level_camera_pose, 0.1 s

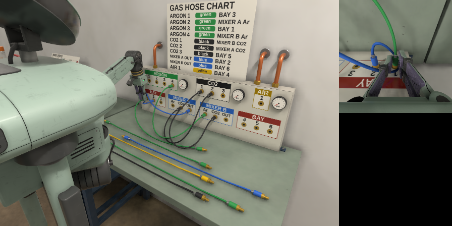R -159 418 1163, 13 98 16, -80 1 61, 15. Base. Camera 519, 0 41 91, 100 1 0
R460605541513598516420501561015 B500500500

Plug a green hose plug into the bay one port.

R460605541513598516420501561026
